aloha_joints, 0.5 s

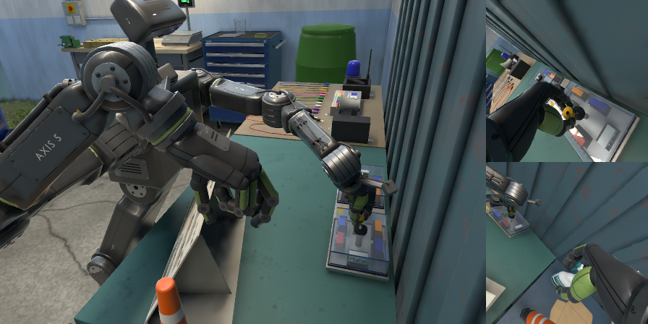R joints 131 83 -91 101 100 -91 7, 403 -420 382, 0 0 -100, 97 26 0, 46, tips 15 16 124, 24 77 126, 6 77 125, -10 40 66, -21 39 59. L joints 87 -14 -98 40 62 -101 117, 586 -20 109, -2 0 -100, -43 -90 1, 19, tips 14 -29 124, 23 -63 125, 6 -64 125, -10 -43 56, -22 -42 51. Torso joints 464. Base. Camera 543 -759 660, -30 83 -48, 95 31 -5
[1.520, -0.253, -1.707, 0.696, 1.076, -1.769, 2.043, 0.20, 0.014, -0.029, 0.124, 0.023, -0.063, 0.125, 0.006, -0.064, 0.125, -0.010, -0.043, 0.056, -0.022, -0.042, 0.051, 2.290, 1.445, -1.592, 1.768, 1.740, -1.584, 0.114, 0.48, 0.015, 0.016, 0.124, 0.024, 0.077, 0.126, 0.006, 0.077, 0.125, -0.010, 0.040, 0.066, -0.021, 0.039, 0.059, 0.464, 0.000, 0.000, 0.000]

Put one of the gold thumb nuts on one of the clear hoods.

[1.509, -0.263, -1.708, 0.659, 1.064, -1.736, 2.032, 0.04, 0.015, -0.042, 0.121, 0.022, -0.057, 0.123, 0.006, -0.057, 0.122, -0.010, -0.044, 0.055, -0.021, -0.041, 0.052, 2.290, 1.445, -1.592, 1.768, 1.740, -1.584, 0.114, 0.48, 0.015, 0.016, 0.124, 0.024, 0.077, 0.126, 0.006, 0.077, 0.125, -0.010, 0.040, 0.066, -0.021, 0.039, 0.060, 0.464, 0.000, 0.000, 0.000]
